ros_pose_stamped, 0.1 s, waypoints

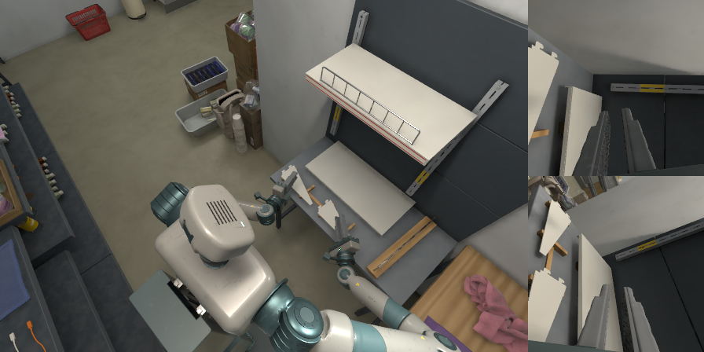R 549 -108 193, 75 64 -17, 44 -29 85, 16. L 580 174 190, 96 21 -20, 16 18 97, 17. Base. Camera 15 -234 1343, 35 38 -86, 69 -72 -4
right_pose: {position: {x: 0.5490, y: -0.1084, z: 0.1928}, orientation: {x: 0.490, y: 0.587, z: 0.636, w: 0.105}}
right_gripper: {position: 0.0160}
left_pose: {position: {x: 0.5803, y: 0.1745, z: 0.1896}, orientation: {x: 0.442, y: 0.635, z: 0.466, w: 0.430}}
left_gripper: {position: 0.0170}
base: {forward: 0.0000, left: 0.0000, turn_left: 0.000}

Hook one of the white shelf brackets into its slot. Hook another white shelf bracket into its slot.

right_pose: {position: {x: 0.5001, y: -0.1154, z: 0.1229}, orientation: {x: 0.362, y: 0.654, z: 0.623, w: 0.228}}
left_pose: {position: {x: 0.5288, y: 0.1723, z: 0.1230}, orientation: {x: 0.400, y: 0.641, z: 0.587, w: 0.290}}
left_gripper: {position: 0.0125}
base: {forward: 0.0002, left: -0.0003, turn_left: 0.000}
